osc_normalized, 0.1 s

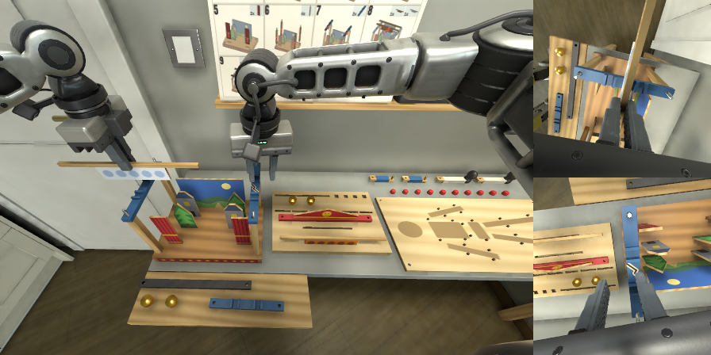R 433 -37 263, 0 0 -100, 2 100 0, 34. L 470 244 297, 0 0 -100, 99 -13 0, 7. Base. Head -7 47. Camera 119 -9 592, 68 -8 -73, -12 -99 0

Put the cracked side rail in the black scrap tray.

[0.011, 0.034, -0.037, -0.003, 0.005, -0.058, 0.38, 0.000, 0.000, 0.000, 0.000, 0.000, 0.000, 1.00, 0.000, 0.000, 0.000, 0.000, 0.000]
